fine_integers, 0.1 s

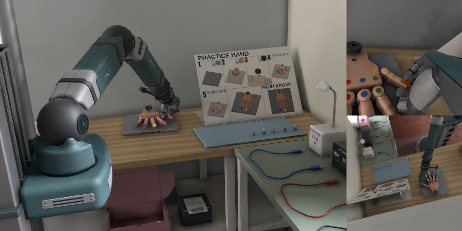R 411 671 29, -13 31 -94, 77 63 10, 11, tips 18 29 106, 18 65 107, 6 43 74. Base. Camera 167 -940 591, 15 93 -32, 98 -18 -6
41148,67085,2867,-12017,-26095,-3354,1061,1759,2872,10592,1753,6542,10747,636,4324,7375,0,0,0

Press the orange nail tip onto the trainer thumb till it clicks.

41004,67128,2658,-11999,-26096,-3330,1077,1753,2867,10599,1653,6646,10846,634,4327,7389,-21,0,2
